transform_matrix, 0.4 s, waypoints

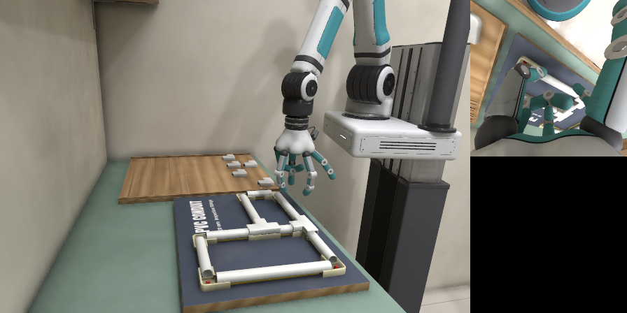R 320 230 80, 0 1 -100, 10 99 1, 59, tips 0 -19 147, 111 -36 130, 33 47 147, -21 30 146, 20 6 93. Base. Camera 468 1035 387, 1 -96 -28, -100 -1 3
matrix: -0.995 0.100 -0.002 0.320 0.100 0.995 0.007 0.230 0.003 0.007 -1.000 0.080; gripper: 0.059; thumb: 0.000 -0.019 0.147; index: 0.111 -0.036 0.130; middle: 0.033 0.047 0.147; ring: -0.021 0.030 0.146; little: 0.020 0.006 0.093
base: 0.000 0.000 0.000

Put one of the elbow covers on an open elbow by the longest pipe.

matrix: -0.882 -0.471 0.000 0.344 -0.471 0.882 0.004 0.149 -0.002 0.004 -1.000 0.080; thumb: 0.000 -0.019 0.146; index: 0.112 -0.037 0.129
